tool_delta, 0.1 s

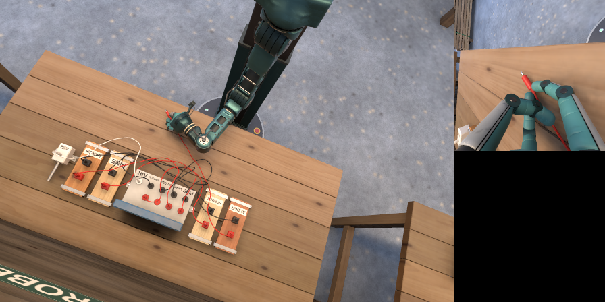R -70 1176 486, -48 72 51, 48 70 -53, 22, tips 0 29 107, 12 7 152, -12 7 152. Base. Camera 1194, 15 95 27, 99 -16 0

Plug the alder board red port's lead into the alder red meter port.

R500502503499500500484t500500498i483490488m518490488 B500500500
